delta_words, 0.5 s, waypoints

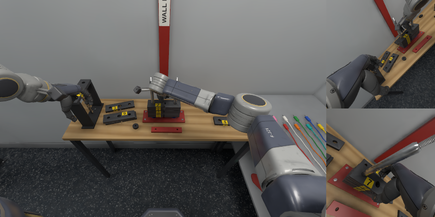R 5 531 530, 15 99 0, 1 0 100, 64, tips 15 7 124, 24 85 125, 6 86 125, -10 41 63, -22 39 57. L -295 376 334, 0 100 0, -25 0 -97, 67, tips 15 -6 124, 24 -88 126, 6 -88 125, -10 -40 66, -21 -40 59. Base. Head 0 48. Camera 1421, 0 74 67, 100 0 0

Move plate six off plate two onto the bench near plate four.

R right 12 up 102 near 61 ccw 3 tipleft 2 close 1t500500500i500501499m500500500r500499502l500500503 L right 15 down 90 away 74 tipaway 1 ccw 11 tipleft 7 open 1t500500500i500500500m500500500r500500500l500500500 B500500500 E500500
